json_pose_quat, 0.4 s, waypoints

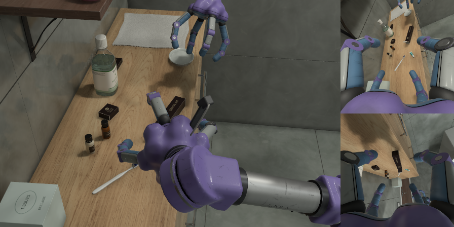R 557 -518 170, 37 47 -80, -10 88 47, 133, tips 0 -81 179, 71 0 179, 0 71 179, -71 0 179. L 739 -1 280, 7 -89 -44, -98 -14 14, 136, tips 0 82 179, 73 0 179, 0 -74 179, -73 0 179. Camera 815 658 873, -11 -77 -63, -99 15 0
{"right": {"position": [0.557, -0.518, 0.170], "rotation": [0.194, -0.003, 0.949, 0.248], "gripper": 0.133, "thumb": [0.000, -0.081, 0.179], "index": [0.071, 0.000, 0.179], "middle": [0.000, 0.071, 0.179], "ring": [-0.071, 0.000, 0.179]}, "left": {"position": [0.739, -0.001, 0.280], "rotation": [0.389, 0.665, -0.528, 0.357], "gripper": 0.136, "thumb": [0.000, 0.082, 0.179], "index": [0.073, 0.000, 0.179], "middle": [0.000, -0.074, 0.179], "ring": [-0.073, 0.000, 0.179]}}

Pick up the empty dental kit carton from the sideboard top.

{"right": {"position": [0.587, -0.507, 0.163], "rotation": [0.337, 0.009, 0.892, 0.300], "gripper": 0.099, "thumb": [0.000, -0.064, 0.179], "index": [0.052, 0.000, 0.179], "middle": [0.000, 0.052, 0.179], "ring": [-0.052, 0.000, 0.179]}, "left": {"position": [0.740, 0.011, 0.201], "rotation": [0.499, 0.681, -0.336, 0.418], "gripper": 0.104, "thumb": [0.000, 0.067, 0.179], "index": [0.054, 0.000, 0.179], "middle": [0.000, -0.054, 0.179], "ring": [-0.054, 0.000, 0.179]}}
